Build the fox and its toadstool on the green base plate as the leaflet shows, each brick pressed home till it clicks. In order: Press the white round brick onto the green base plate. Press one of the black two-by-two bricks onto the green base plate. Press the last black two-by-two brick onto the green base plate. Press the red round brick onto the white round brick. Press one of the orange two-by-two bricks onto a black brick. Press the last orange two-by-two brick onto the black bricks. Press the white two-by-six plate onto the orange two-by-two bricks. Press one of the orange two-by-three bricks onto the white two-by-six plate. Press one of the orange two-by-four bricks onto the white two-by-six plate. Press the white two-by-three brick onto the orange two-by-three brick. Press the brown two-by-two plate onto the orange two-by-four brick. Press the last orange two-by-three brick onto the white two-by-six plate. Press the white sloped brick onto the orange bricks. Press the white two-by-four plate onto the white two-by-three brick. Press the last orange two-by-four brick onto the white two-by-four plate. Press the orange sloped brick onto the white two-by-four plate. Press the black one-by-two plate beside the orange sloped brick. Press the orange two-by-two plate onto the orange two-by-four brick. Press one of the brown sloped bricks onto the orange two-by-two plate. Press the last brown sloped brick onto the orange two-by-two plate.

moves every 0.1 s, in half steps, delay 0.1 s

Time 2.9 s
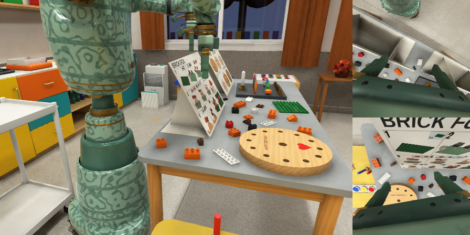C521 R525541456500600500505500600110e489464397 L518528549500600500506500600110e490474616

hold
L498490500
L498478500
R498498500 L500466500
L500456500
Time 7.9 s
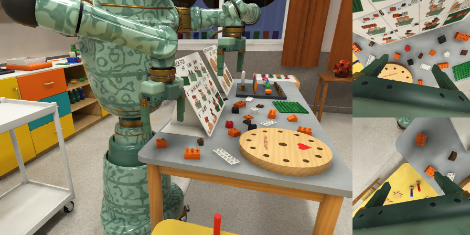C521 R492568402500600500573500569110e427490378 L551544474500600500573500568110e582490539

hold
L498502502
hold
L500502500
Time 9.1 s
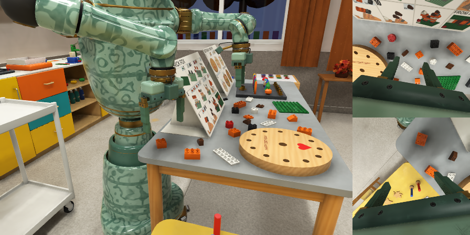C521 R492568402500600499573500569110e427490378 L566560487507600497537500593048e580497557

L558560551498452489500
L558558551498452489500
L560558553500452490500
L558558553502454490500
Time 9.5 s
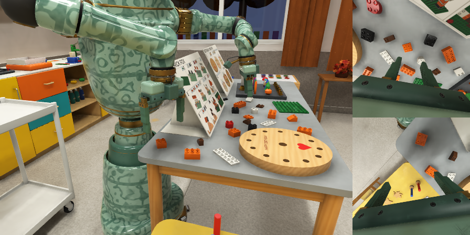C521 R492568402500600499573500569110e427490378 L579573498515599500502500600048e576501568

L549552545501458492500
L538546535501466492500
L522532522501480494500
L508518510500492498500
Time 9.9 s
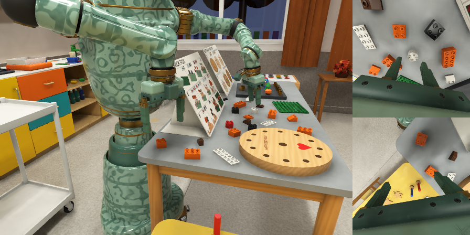C521 R492568402500600499573500569110e427490378 L589584508519598506473499596048e574503571

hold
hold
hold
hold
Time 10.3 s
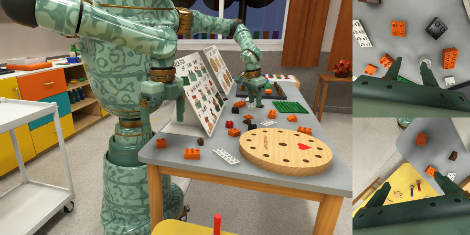C521 R492568402500600499573500569110e427490378 L589585508520598506472499596048e574504571

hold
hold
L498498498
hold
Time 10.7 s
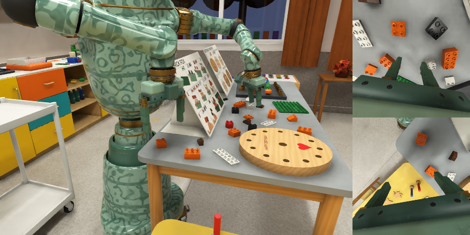C521 R492568402500600499573500569110e427490378 L589585508520598506472499596048e574504571

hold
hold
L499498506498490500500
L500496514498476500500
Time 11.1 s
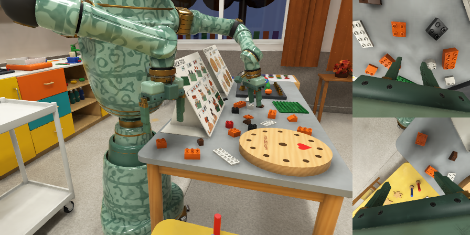C521 R492568402500600499573500569110e427490378 L589585508520598506471500596048e574504571

L500494522500460500500
L501496529500448500500
L500496533500442500500
L500496533500440500500
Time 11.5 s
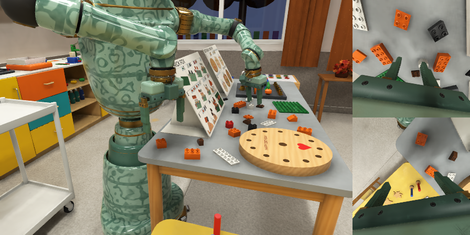C521 R492568402500600499573500569110e427490378 L590584513517598511442500582048e573504573

L500496533502440500500
L500496533502440500500
L498498532500440500500
L499500530500442498500
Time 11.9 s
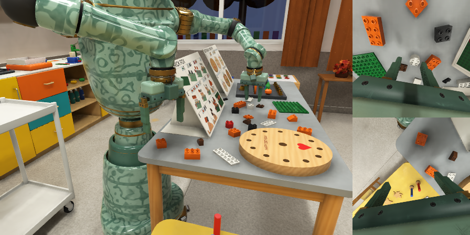C521 R492568402500600499573500569110e427490378 L590583520510598518412500548048e572503575

L499502526500450500500
L500504520500458500500
L500504514500474500500
L499504506500488500500
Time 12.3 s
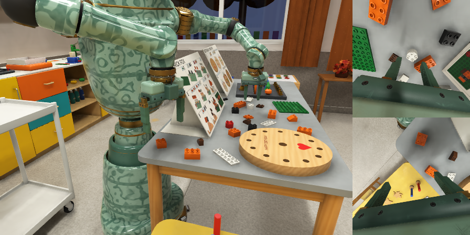C521 R492568402500600499573500569110e427490378 L590584525503598520401500515048e571502578

L498504502
hold
hold
hold
L500516500500502500500
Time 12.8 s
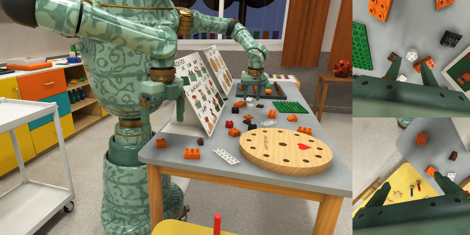C521 R492568402500600499573500569110e427490378 L589585525503598520401500512048e571503578

L498532500
L498538500500502500500
L500534500
L500524500
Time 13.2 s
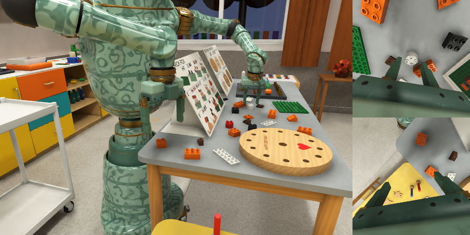C521 R492568402500600499573500569110e427490378 L589591525503598520401500513048e571504576

L500512500
hold
hold
hold
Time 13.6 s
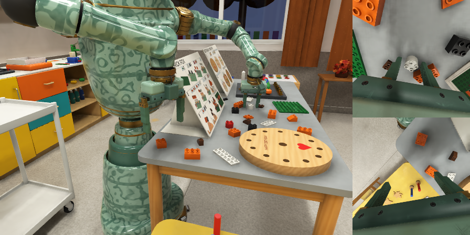C521 R492568402500600499573500569110e427490378 L589594525503598520401500513048e572506575

L498498502500500500460
L498500502500500500460
L500500500500500500460
L500500500500500500490
L500500500500500500490
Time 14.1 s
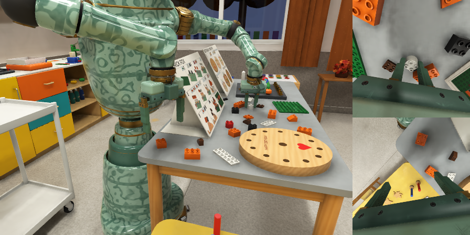C521 R492568402500600499573500569110e427490378 L589594525503598520401500513031e572506575

L500500500500500500490
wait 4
L500482500
L504464499500504500500
L532456493500518500500
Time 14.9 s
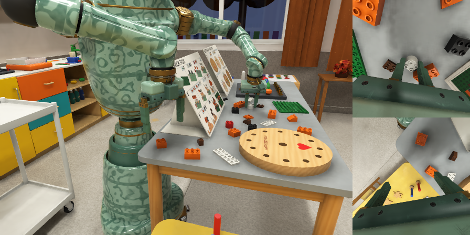C521 R492568402500600499573500569110e427490378 L589593525503598520401500513031e572505576

L562460485500534500500
L585476477502544500500e517494471
L596490474500550498500
L598496473500552498500
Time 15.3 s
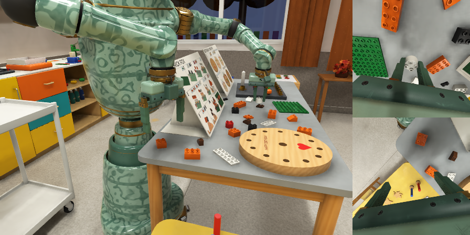C521 R492568402500600499573500569110e427490378 L601585522507598519406499535031e573503573

L598498473500552498500
L598500473498552498500
L598500473498550498500
L596500472500550498500
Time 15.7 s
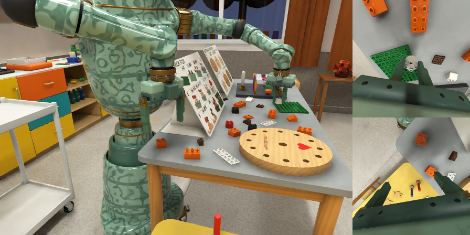C521 R492568402500600499573500569110e427490378 L622585516513598515426500567031e577505564

L594500472500550498500
L583504476498544498500
L566510481498536498500
L541512489500522498500
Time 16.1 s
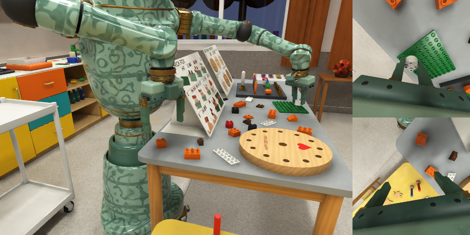C521 R492568402500600499573500569110e427490377 L642585511518598509454500589031e580508551

L517512495500510498500
hold
hold
hold
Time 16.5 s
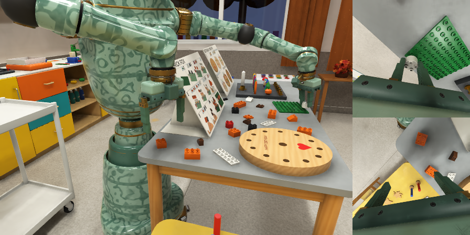C521 R492568402500600499573500569110e427490377 L647587509520598507464500593031e581510545

L498504502
L496508501
L496514501
L498518502
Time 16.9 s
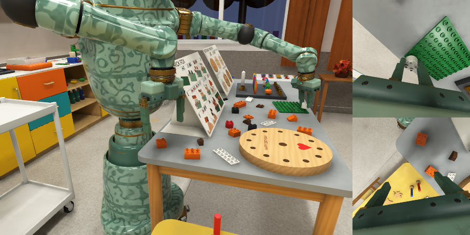C521 R492568402500600499573500569110e427490377 L647588509520598507464500593031e581510545

L500516502
L500512500
L498514500
L498520500
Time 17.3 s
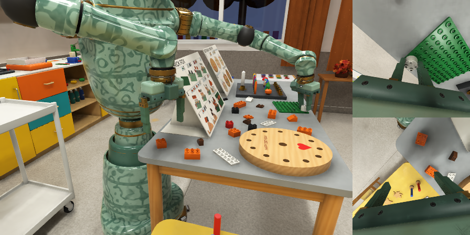C521 R492568402500600499573500569110e427490377 L647591509520598507463500593031e581512544

L498520500500500502500
hold
L498510502
L498504502
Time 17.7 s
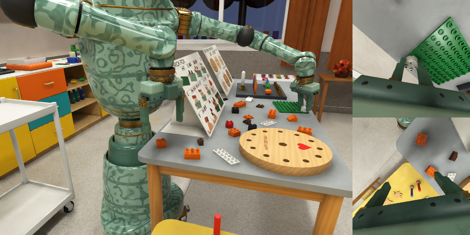C521 R492568402500600499573500569110e427490378 L647592509520598508463500593031e580513543

L498502500
hold
hold
L498502502500500502510
